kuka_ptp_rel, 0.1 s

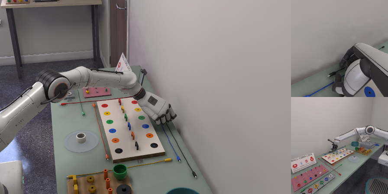R joints -34 62 53 -64 55 107, 843 391 22, 33 29 -90, 66 -75 0, 15, tips 24 41 155, 25 92 157, 9 61 106, -14 57 94, -31 56 85. Torso joints 464. Base. Camera 350 -898 1002, 25 81 -53, 96 -27 4

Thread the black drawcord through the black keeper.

PTP_REL {A1 0.21, A2 0.91, A3 -0.87, A4 0.07, A5 -0.19, A6 -0.09}
GRIP(13.1)
SET_thumb({thumb_x -0.1, thumb_y 1.8, thumb_z 0.0})
SET_index({index_x 0.2, index_y -1.1, index_z 0.0})
